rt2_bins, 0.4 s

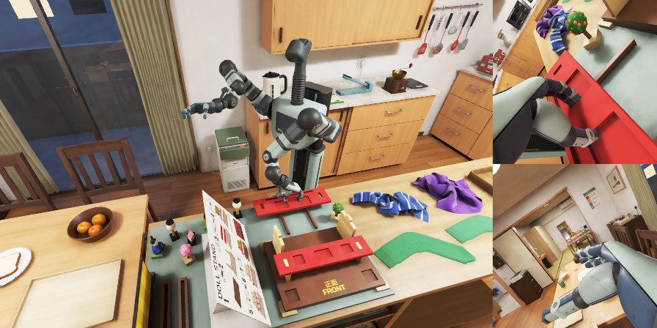R 586 -137 459, 87 49 -8, 49 -87 8, 81, tips 13 -10 103, 18 89 104, 3 90 105, -11 90 102. L 368 254 71, 0 1 -100, 86 -50 0, 46, tips 13 -8 105, 20 -66 105, 6 -66 105, -9 -35 47. Base. Camera 1069 724 942, -52 -59 -62, -73 68 -3

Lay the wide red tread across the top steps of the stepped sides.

0 128 128 128 128 128 128 0 128 128 128 128 128 128 128 128 128 128 128 128 128 128 131 128 128 128 157 128 128 128 128 128 128 128 128 128 128 128 128 128 128 128
